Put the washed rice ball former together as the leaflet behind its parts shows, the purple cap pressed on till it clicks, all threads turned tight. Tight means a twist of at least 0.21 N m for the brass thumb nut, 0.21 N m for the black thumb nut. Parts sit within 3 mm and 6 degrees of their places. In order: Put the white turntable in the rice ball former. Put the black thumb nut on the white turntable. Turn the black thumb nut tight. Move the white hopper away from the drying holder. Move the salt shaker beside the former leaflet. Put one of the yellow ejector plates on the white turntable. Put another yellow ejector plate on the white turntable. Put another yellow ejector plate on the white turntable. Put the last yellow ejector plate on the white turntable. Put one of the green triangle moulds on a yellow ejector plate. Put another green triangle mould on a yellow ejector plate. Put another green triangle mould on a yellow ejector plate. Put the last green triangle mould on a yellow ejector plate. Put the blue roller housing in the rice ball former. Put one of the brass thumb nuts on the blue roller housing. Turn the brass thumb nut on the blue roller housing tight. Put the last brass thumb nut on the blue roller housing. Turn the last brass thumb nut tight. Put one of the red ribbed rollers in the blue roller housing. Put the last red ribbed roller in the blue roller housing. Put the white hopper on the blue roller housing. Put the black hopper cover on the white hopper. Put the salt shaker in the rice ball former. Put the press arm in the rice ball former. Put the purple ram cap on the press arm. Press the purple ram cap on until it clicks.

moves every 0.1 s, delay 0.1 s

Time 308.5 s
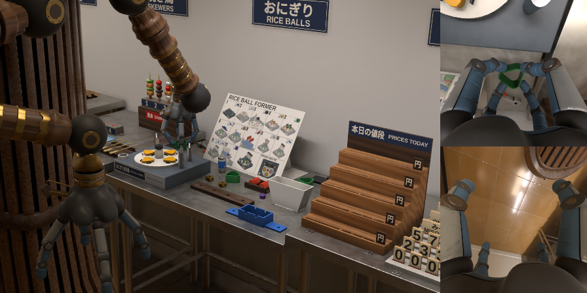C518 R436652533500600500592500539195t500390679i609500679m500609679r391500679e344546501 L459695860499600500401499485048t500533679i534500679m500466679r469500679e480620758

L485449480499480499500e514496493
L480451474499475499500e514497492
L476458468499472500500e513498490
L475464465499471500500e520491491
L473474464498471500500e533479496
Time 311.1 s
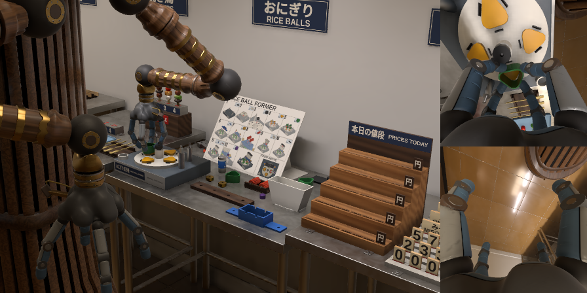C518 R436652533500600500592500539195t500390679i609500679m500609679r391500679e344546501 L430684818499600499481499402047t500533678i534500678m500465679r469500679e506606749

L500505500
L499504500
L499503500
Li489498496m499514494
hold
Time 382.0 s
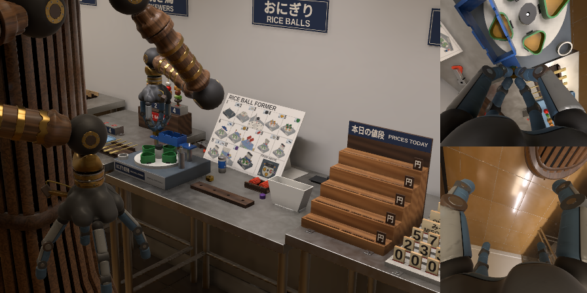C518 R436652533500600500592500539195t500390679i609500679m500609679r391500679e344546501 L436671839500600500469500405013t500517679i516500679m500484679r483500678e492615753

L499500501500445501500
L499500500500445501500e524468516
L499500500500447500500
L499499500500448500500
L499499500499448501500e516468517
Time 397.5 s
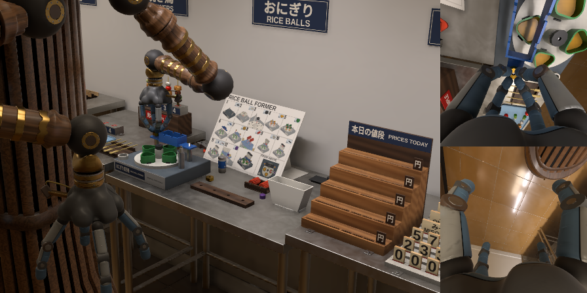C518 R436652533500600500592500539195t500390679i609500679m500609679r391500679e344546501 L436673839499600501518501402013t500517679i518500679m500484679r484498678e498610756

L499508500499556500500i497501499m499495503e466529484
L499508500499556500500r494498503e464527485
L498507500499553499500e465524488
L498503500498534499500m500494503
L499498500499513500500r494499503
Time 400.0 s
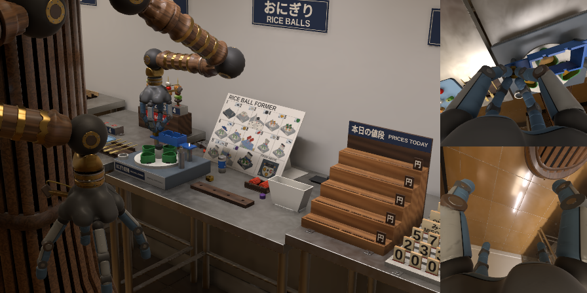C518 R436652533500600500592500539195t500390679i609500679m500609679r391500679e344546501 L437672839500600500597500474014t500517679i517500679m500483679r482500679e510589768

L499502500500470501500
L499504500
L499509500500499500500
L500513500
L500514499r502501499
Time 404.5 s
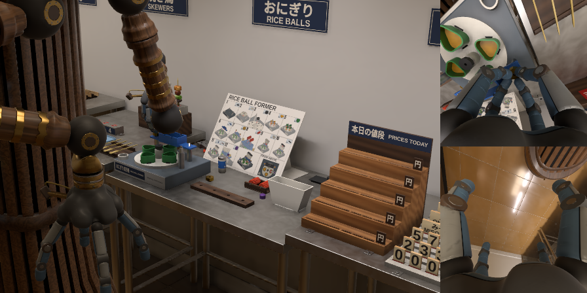C518 R436653532500600500592500539195t500390679i609500679m500609679r391500679e344546501 L437674839499600500413499549015t500517679i514496677m501482679r482497679e457634743

Li533521511r506502498
Li534522511r506501497
Li534523511r506501497
L499502503500500500500i535523511r506501497
L498503502499502499500i535524511r506502497
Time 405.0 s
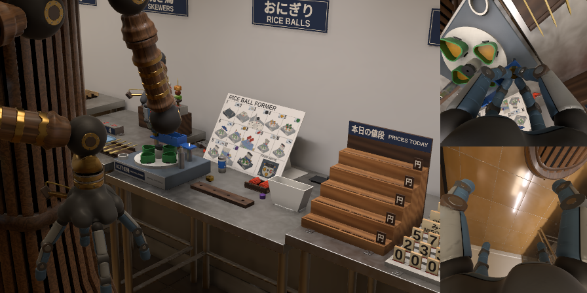C518 R436653533500600500592500539195t500390679i609500679m500609679r391500679e344546501 L437673839499600500419499558016t500518680i516498678m500483679r483499679e455635743

L496506500499504498500t500499499i514507503r501501499
L496497498t500498499i480490494r496500502
L497492498i473486492
L499492499i478488493
L500495500i489491496r498500501
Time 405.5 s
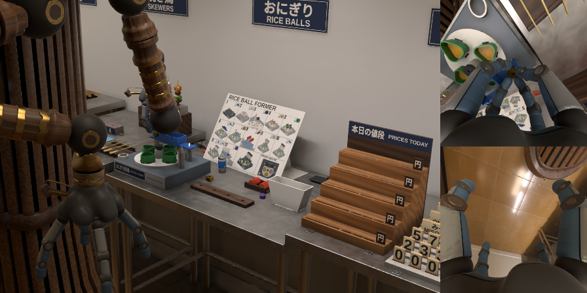C518 R436652533500600500592500539195t500390679i609500679m500609679r391500679e344546501 L436671839500600499420500560015t500517679i524507682m500482679r485500678e455635744

hold
hold
hold
hold
L498493503501500500500t500502499i502500499m500498500r497500500e520493506
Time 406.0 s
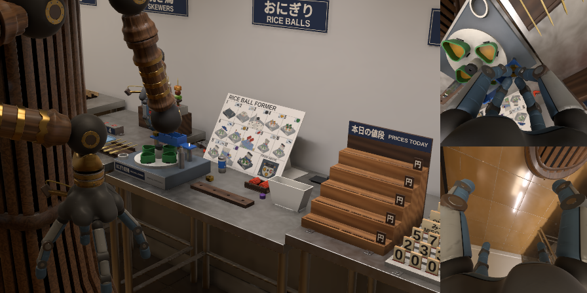C518 R436652533500600500592500539195t500390679i609500679m500609679r391500679e344546501 L436670839500600499420500560015t500517679i518500679m500482679r483500678e455634744

L500488501501499500500t500508499i508500499m500492500r491500500e540487509
L508488494499493499500t500513500i513500500m500487500r487500500e541486505
L514488488498486499500e539486500
L519487484498479499500i507500501e542484496
L522487481498474498500e543483492
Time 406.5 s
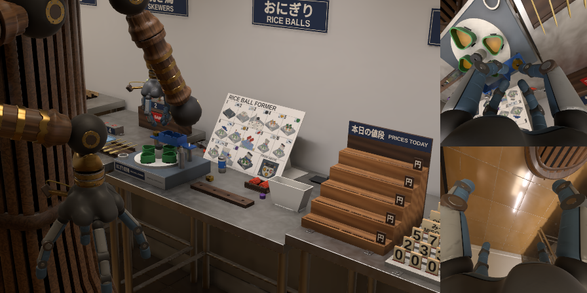C518 R436652533500600500592500539195t500390679i609500679m500609679r391500679e344546501 L440664836502600499412502548038t500529679i529500679m500471679r472500678e472629746

L524487479498471497500e540483489
L525488479498470497500e536484486
L525490479499470497500e535483483
L525491479499470497500e536481480
L526493478499470497500e537479477
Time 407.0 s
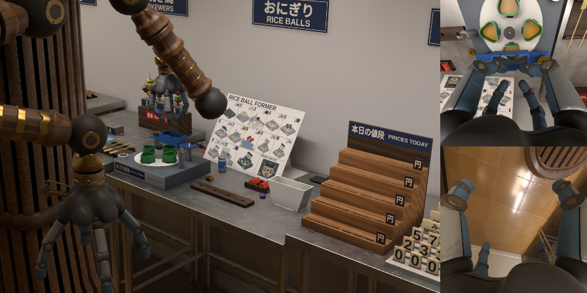C518 R436652533500600500592500539195t500390679i609500679m500609679r391500679e344546501 L454658824508600502401508494041t500530679i530500679m500470679r470500679e494620738

L526496478500470497500e538476473
L526500477500470497500e537473469
L526502477501470497500e535470465
L526505478501470497500e533469462
L526508478501470497500e530467461
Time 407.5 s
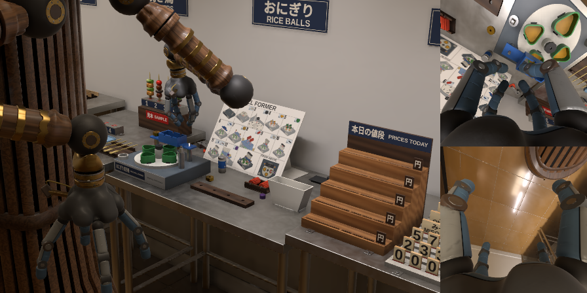C518 R436652533500600500592500539195t500390679i609500679m500609679r391500679e344546501 L469657812512599510422515440041t500530679i530500679m500470679r470500679e514606722

L525511479502470498500e527465459
L524513480502470499500e524463459
L523517480502470499500e520463460
L523522481502470499500e516465463
L522529482503470500500e513466467
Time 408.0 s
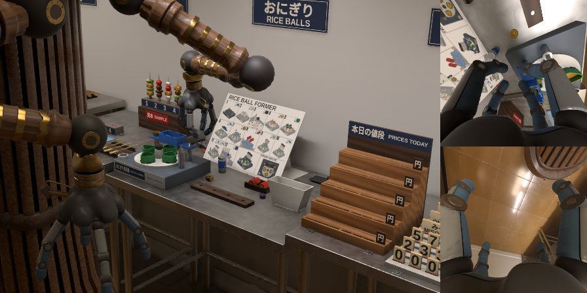C518 R436652533500600500592500539195t500390679i609500679m500609679r391500679e344546501 L483665800507598520469521407041t500530679i530500679m500470679r470500679e529586700

L520536484503471500500e510471476
L517543488503474500500e507480488
L513547492502477500500
L507544495501485500500
L503537498501492501500
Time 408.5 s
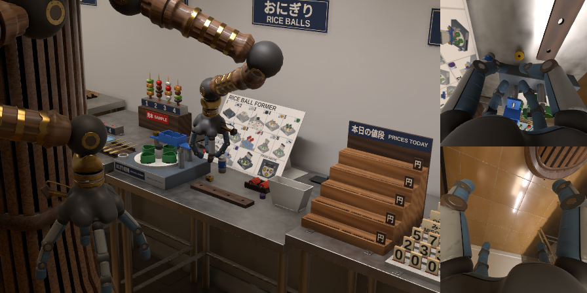C518 R436652533500600500592500539195t500390679i609500679m500609679r391500679e344546501 L492687793496597525517526405041t500530679i530500679m500470679r470500679e534573691

L500528500
L499520501
L499511501
L500505501
hold
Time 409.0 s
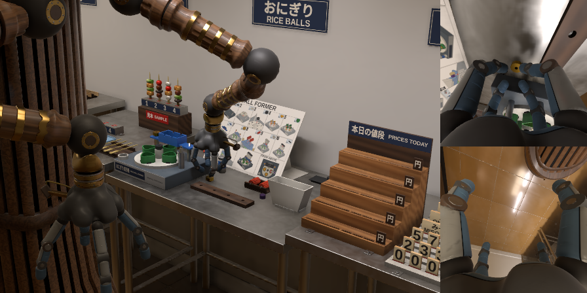C518 R436652533500600500592500539195t500390679i609500679m500609679r391500679e343546501 L492699792494596526521527406041t500530679i530500679m500470679r470500679e531579692

hold
hold
Lt500489500i502500500m500503500r498500500
Lt500483495
Lt500475486
Lt500474481
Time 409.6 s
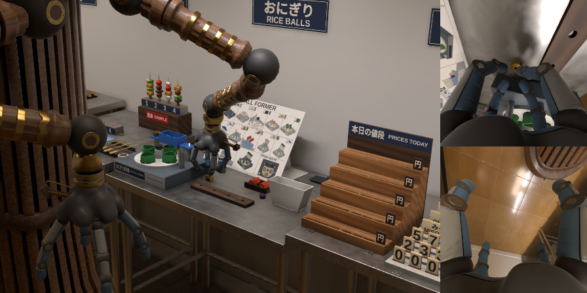C518 R436652533500600500592500539195t500390679i609500679m500609679r391500679e344546501 L492699793494596526521527406026t500517677i532500679m500472679r469500679e531579692

Lt500477482
Lt500482486
Lt500485487
Lt500485484
Lt500485477
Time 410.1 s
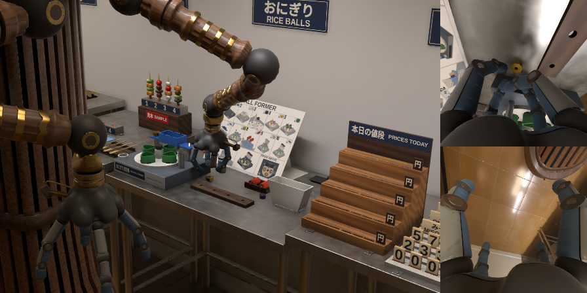C518 R436652533500600500592500539195t500390679i609500679m500609679r391500679e344546501 L492699793494596526521527406000t500484651i532500679m500472679r468500679e531579692

Lt500485481
Lt500490484
Lt500494489
Lm500507500
Lt500499494m500512495
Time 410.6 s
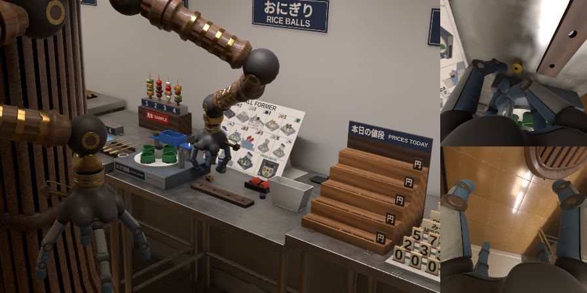C518 R436652533500600500592500539195t500390679i609500679m500609679r391500679e344546501 L492699793494596526520527406000t500467624i532500679m500473679r468500679e531579692

Lm500514493
Lt500500498m500514492
Lm500514492
Lt500500501m500513491
Lt500500502m500513491
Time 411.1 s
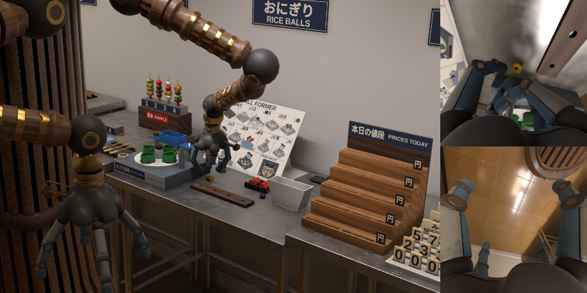C518 R436652533500600500592500539195t500390679i609500679m500609679r391500679e344546501 L492699793494596526520527406000t500466620i532500679m500492670r468500679e531579692

Lm500512490
Lm500512490
Lm500512490
Lm500511490
Lt500499501m500511489
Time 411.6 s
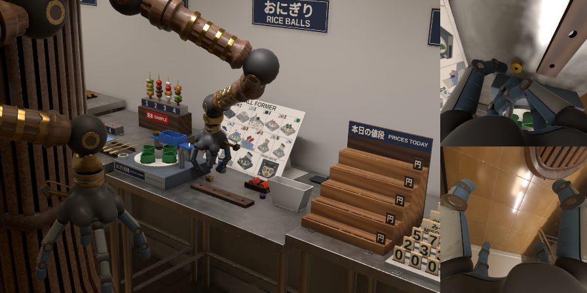C518 R436652533500600500592500539195t500390679i609500679m500609679r391500679e344546501 L492699793494596526520527406000t500467619i532500679m500502661r468500679e531579692

Lt500499500m500511489
L500502501t500500499m500507493
L500508500499500499500t500500501m500507493e500501504
L500513500t500499501m500507493
L500515500t500499502m500507493
L499514500t500499503m500506493
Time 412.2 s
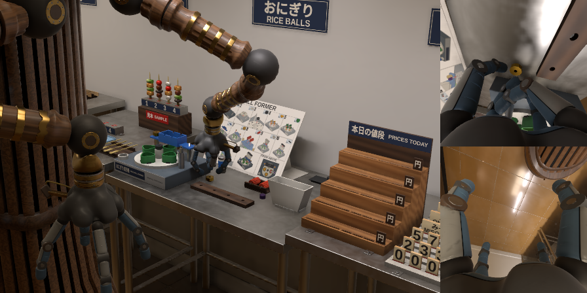C518 R436652533500600500592500539195t500390679i609500679m500609679r391500679e344546501 L493702792495597525521526406000t500467617i532500679m500505655r468500679e531580693

L499510501t500499504m500506493
L500507501m500506493
L500504501t500500501m500506493
Lt500500501m500506493
Lt500500501m500506493
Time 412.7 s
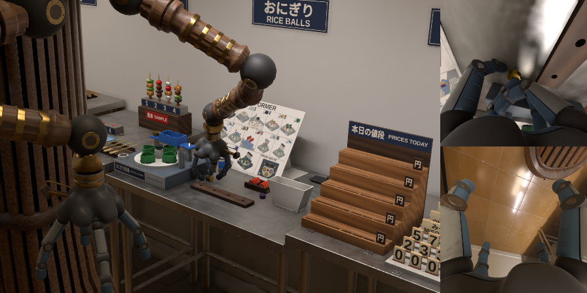C518 R436652533500600500592500539195t500390679i609500679m500609679r391500679e344546501 L493707792495597525521526406000t500467618i532500679m500505652r468500679e529583694

Lm500506493
Lt500499502i496500500m500506493r504500500
Lt500499503i494500499m500506493r505500500
Lt500499504i491500496m500506493r509500496
Lt500499505i491500496m500506493r509500496
Li491500496m500506493r509500496
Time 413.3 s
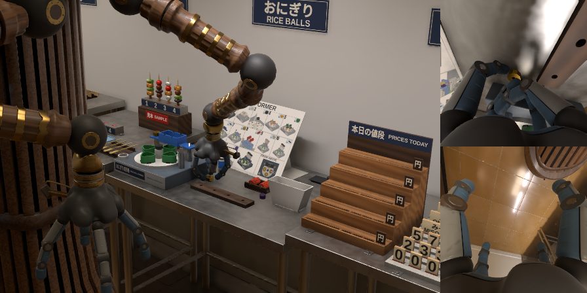C518 R436652533500600500592500539195t500390679i609500679m500609679r391500679e344546501 L493707792495597525521526406000t500467617i525500677m500507647r474500677e529583694

Lt500500502i491500496m500506493r509500496
Lt500500501i491500495m500506493r509500495
hold
Lt500500502m500505493
Lt500500503m500505494
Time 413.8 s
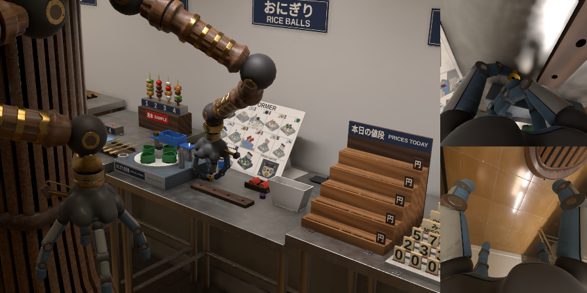C518 R436652533500600500592500539195t500390679i609500679m500609679r391500679e344546501 L493707792495597525521526406000t500467616i522500675m500508645r477500676e529583694

Lt500499504
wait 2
L499494501
L499487501
L499479501
L499471501e509482497
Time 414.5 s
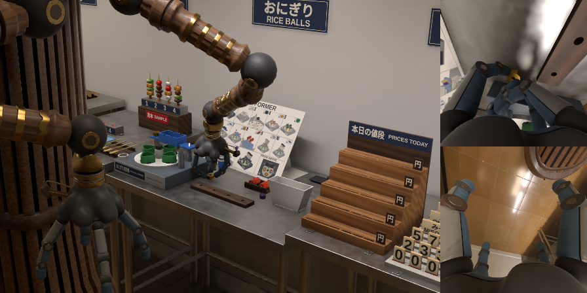C518 R436652533500600500592500539195t500390679i609500679m500609679r391500679e344546501 L493705792495597525521526406000t500466616i522501675m500507645r477500675e530582693

L498461502e512475498
L494454504e512474499
L488451509e511476503
L482453515
L475466520499499500500
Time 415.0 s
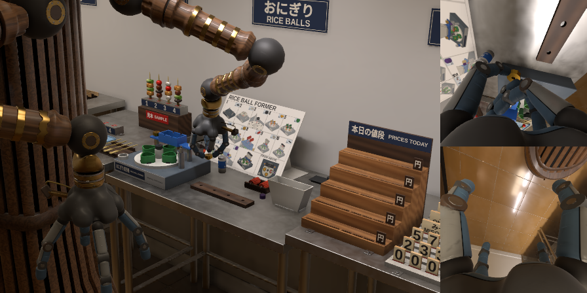C518 R436652533500600500592500539195t500390679i609500679m500609679r391500679e344546501 L490682794495597526521526406000t500466616i522501675m500507645r477500675e535570692

L469481524
L470492524500499501500
L475497520e498510525
L481499515500499500500
L487500510
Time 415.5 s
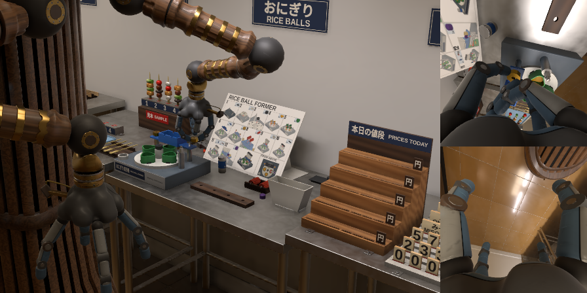C518 R436652533500600500592500539195t500390679i609500679m500609679r391500679e343546501 L476672805494597525522525406000t500466616i522501675m500507645r477499675e536573706

L493501505
L497502502
hold
L499501500
hold
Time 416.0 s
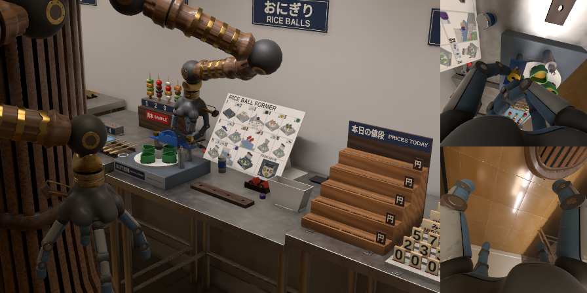C518 R436652533500600500592500539195t500390679i609500679m500609679r391500679e344546501 L472672808494597525522525406000t500466616i522501675m500507645r477499675e535575710

hold
hold
L499500501500499500500
L499501500501496500500
L500502499501494500500
L500502499501494500500
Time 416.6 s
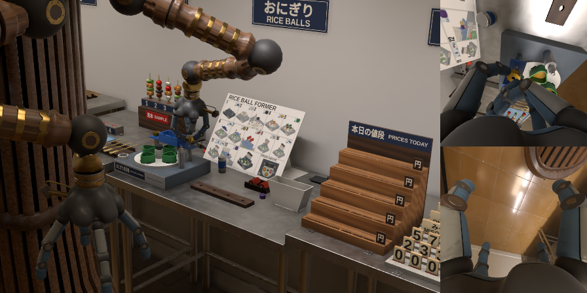C518 R436652533500600500592500539195t500390679i609500679m500609679r391500679e344546501 L472672807493597525525526407000t500466616i522501675m500507645r477499675e535575710

L499502500501496500500
L500503500500498499500
L500503501
L499503501
L499504501
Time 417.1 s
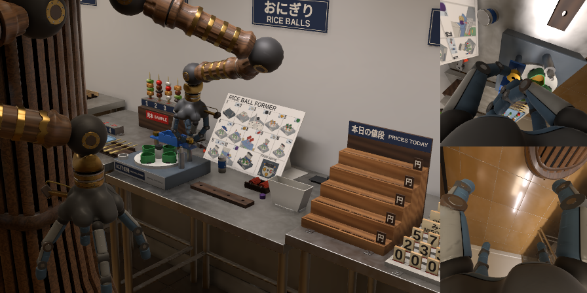C518 R436652533500600500592500539195t500390679i609500679m500609679r391500679e344546501 L472674807492596526531527409000t500466616i522501675m500507645r477499675e536574710

L499504501
L499503501
L499502501
hold
L499501500
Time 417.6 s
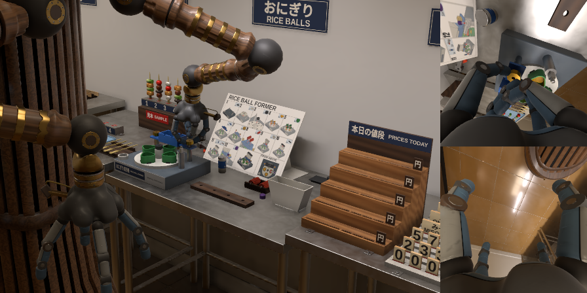C518 R436652533500600500592500539195t500390679i609500679m500609679r391500679e344546501 L472676807492596526531527409000t500466616i522501675m500507645r477499675e535575710

hold
hold
Lt500500502i504500500r496500500
Lt500501502m500505495
Li504500500r496500500
Lt500500503i504500500r496500500
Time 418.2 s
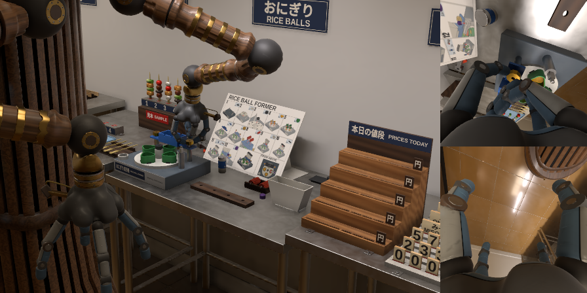C518 R436652533500600500592500539195t500390679i609500679m500609679r391500679e344546501 L472676807493596526531527409000t500467616i525500675m500507645r475499675e535575710

Li505500500m500505495r495501500
Lt500499504i507500502r494501502
Lt500499505i504500502r497501502
Lt500499506i501500502r500500502
Lr500500501
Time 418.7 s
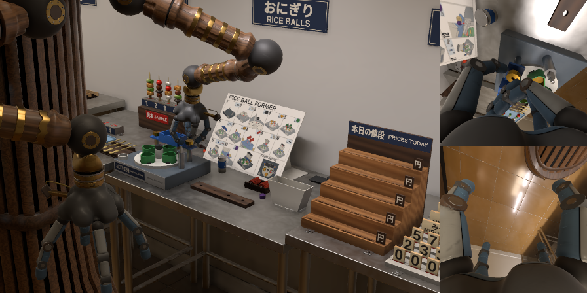C518 R436652533500600500592500539195t500390679i609500679m500609679r391500679e344546501 L472676807492596526531527409000t500466616i532500676m500508644r468500676e535575710

Li500500501r500500501
Lt500501502i500500501m500505495r499500501
hold
L500499501i500500501r500500501
L500491501r500500501
L499483501500499500500t500500504m500505495
L499482501499494500500t500499504e508480506
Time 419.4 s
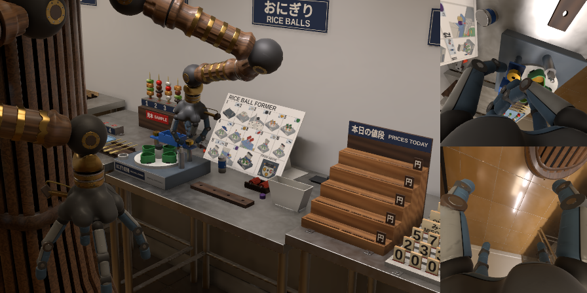C518 R436652533500600500592500539195t500390679i609500679m500609679r391500679e344546501 L472674807492596526531527409000t500467616i532500679m500508644r468500679e536574710

L500485501499490500500t500499505e510475510
L500491502499493500500t500499506
hold
L499500501t500501502
Lm500505495
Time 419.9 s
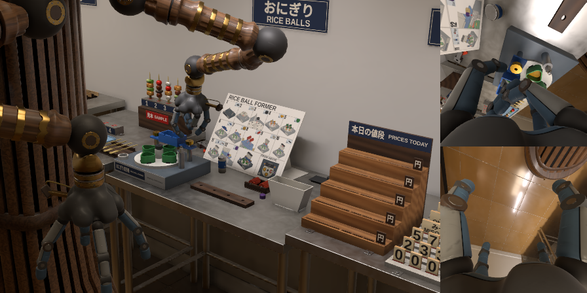C518 R436652533500600500592500539195t500390679i609500679m500609679r391500679e344546501 L472668807490597524540526412000t500466616i532500679m500507645r468500679e539566713

hold
Lt500500503m500505495
L500499501500493500500t500533553i494500500m500464535r506500500
L500496501499482499500t500550563i489500500m500470535r512500500
L500495501498475499500t500549559i488500500m500477527r513500500
L499496502498472499500t500532526i494500499m500495505r506500499
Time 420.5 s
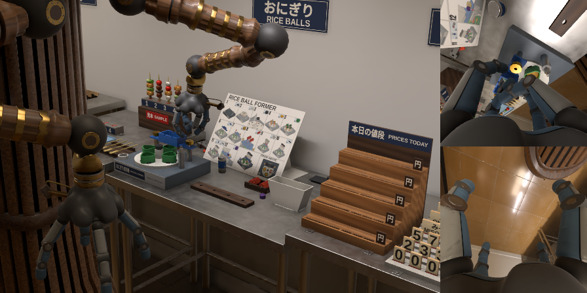C518 R436652533500600500592500539195t500390679i609500679m500609679r391500679e344546501 L472667807488597522552525418000t500485653i528500679m500483674r472500680e540561716

L499497502498472498500i493500499m500505500r506500499e505466530
L500497502498472498500i495500500
L500497502498471498500
L499498502498471498500i498500500r502500500
L499498501499471498500e497477527
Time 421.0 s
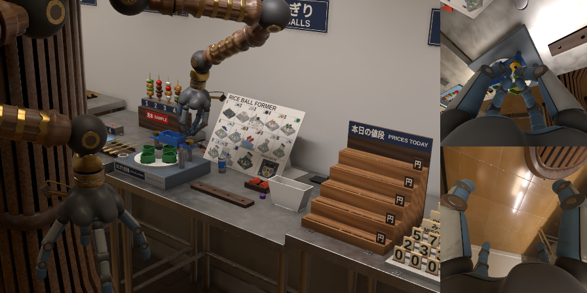C518 R436652533500600500592500539195t500390679i609500679m500609679r391500679e343546501 L472665807482598510588520457014t500517679i518500679m500483679r482500679e542544732

L499498501500471498500
L499498502500471498500
L499499501499471497500
L499498501500471497500e494486522
L498499501501472498500
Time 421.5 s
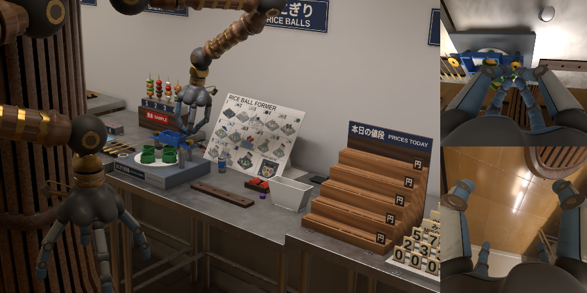C518 R436652533500600500592500539195t500390679i609500679m500609679r391500679e344546501 L472664807484599499598516510013t500517679i517500679m500483678r483500679e540535746

L499499501501472498500e493486520
L498499501501471497500
L498499501501471497500
L498499500501471498500e497501507
L498499500502471498500e500508499
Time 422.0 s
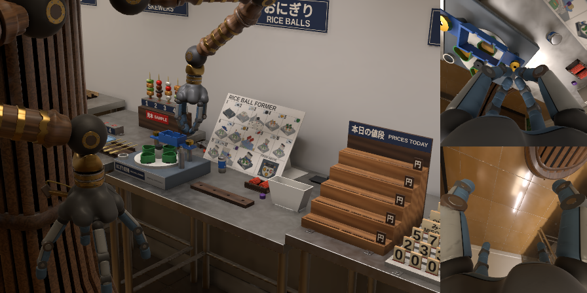C518 R436652533500600500592500539195t500390679i609500679m500609679r391500679e344546501 L472664808491599494578511562013t500517679i517500679m500483678r483500679e536528757

L499500500502472498500
L499500500502472499500
L499501500502471499500
L499501501502471499500e500502501
L498501501503472499500
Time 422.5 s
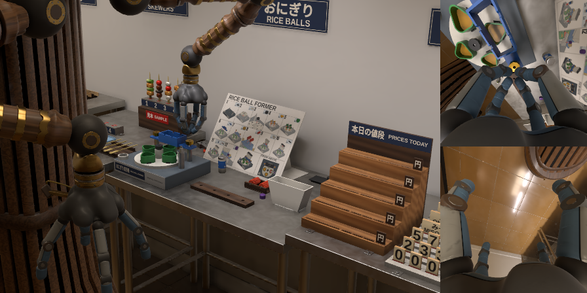C518 R436652533500600500592500539195t500390679i609500679m500609679r391500679e344546501 L472664807497600494533506594013t500517679i517500679m500483678r483500679e535528760

L499502500503473499500
L499502500502475500500e500497501
L499503499502478500500e503509492
L499504500502482500500e504511491
L499505500501487500500e502506496
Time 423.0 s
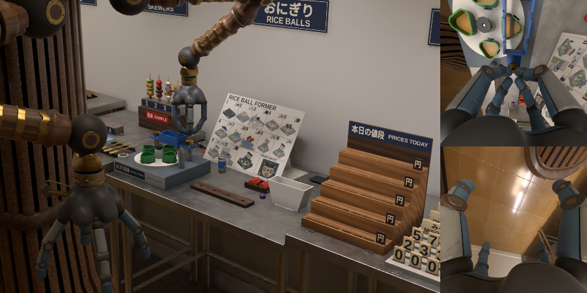C518 R436652533500600500592500539195t500390679i609500679m500609679r391500679e344546501 L472665808500600499483501599013t500517679i517500679m500483678r483500679e535529759

L500507500501491500500
L499508500500495500500
L498506501500498500500
hold
hold
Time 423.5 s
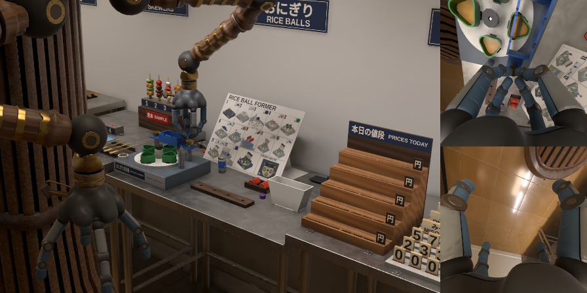C518 R436652533500600500592500539195t500390679i609500679m500609679r391500679e344546501 L472669808500600500468500595013t500517679i517500679m500483678r483500679e535532759

hold
L499500500
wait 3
L499505499
L499510499500504499500
L499510500500523499500
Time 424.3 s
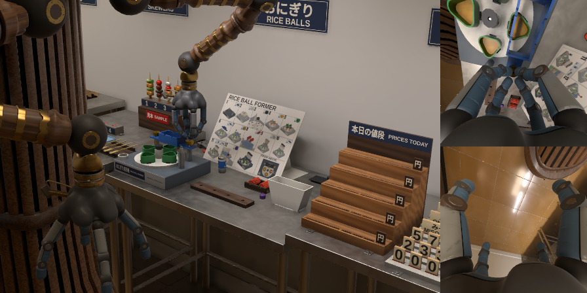C518 R436652533500600500592500539195t500390679i609500679m500609679r391500679e344546501 L472670808500600500468500595013t500517679i517500679m500483678r483500679e535533759

L500508500500542500500e506531478
L500507500500551500500m501500501e507534473
L499506500500553500500e505536472
L499506500501554500500i498500499e502537472
L499506501501554500500m500498502r498498502e500537472
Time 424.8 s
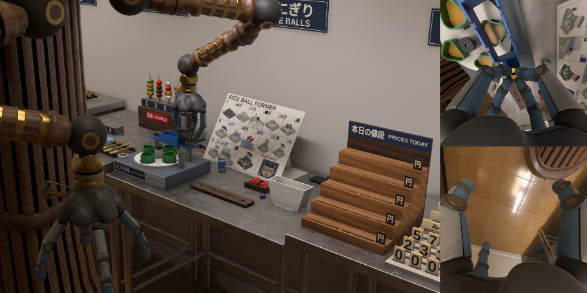C518 R436652533500600500592500539195t500390679i609500679m500609679r391500679e344546501 L472672807500600499541500591012t500517679i518501679m500485678r484502678e538548749

L499506501500553500500i497499499m500497502r498497502e498538472
L500507501500553500500r497497502e495539473
L500507501500553500500m500496502r497496502e493539473
L500507501500553499500e491540473
L500507501500554499500i496499498m500496502r496496502e487541474
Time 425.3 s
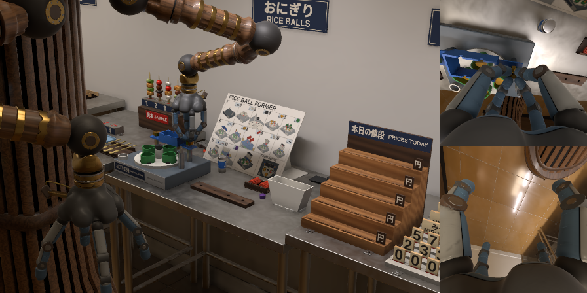C518 R436652533500600500592500539195t500390679i609500679m500609679r391500679e344546501 L472672807499600500599501513012t500517679i518500680m500485678r485501678e536567734

L500507501500555499500e485541474
L500507501500556499500m500496502e481542476
L500507501500556499500i496500498m500496503r496496503e478542477
L500507501500556499500r495496503e475542478
L500507501499556499500i495500497m501496503e471542480
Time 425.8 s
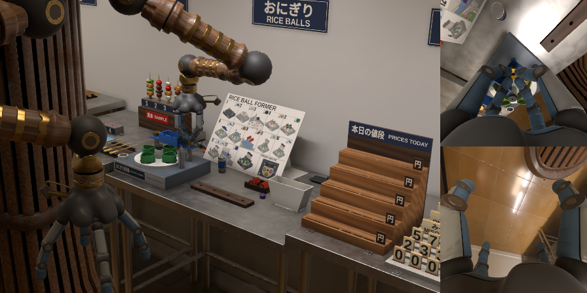C518 R436652533500600500592500539195t500390679i609500679m500609679r391500679e344546501 L472672807499600501560501420013t500517679i518499680m500484678r484500678e527589721

L499507501499556499500e467542482
L499507501499556499500i495501497e464541483
L500507501499556500500m501495503r495497503e461540485
L500507501499556500500e457539487
L499507500499556499500r495497503e454538491
